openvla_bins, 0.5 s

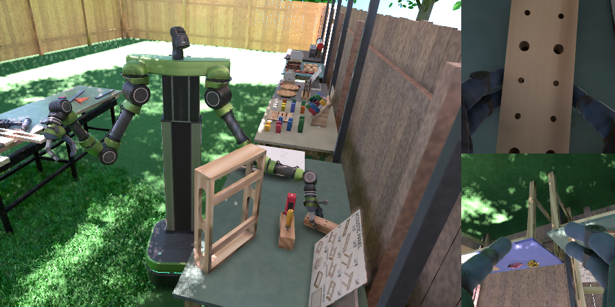R -763 9 1411, 38 92 5, 60 -29 74, 55, tips 0 -37 145, 12 35 146, -12 36 147. L 457 364 1619, 32 92 23, -50 37 -78, 53, tips 0 35 144, 12 -36 146, -12 -36 146. Base. Camera 1867, 6 -89 -46

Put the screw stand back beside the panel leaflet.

128 128 128 128 128 128 112 128 128 128 128 128 128 128 128 128 128 134 129 127 130 129 78 128 128 128 128 128 128 128 128 128 128 128 128
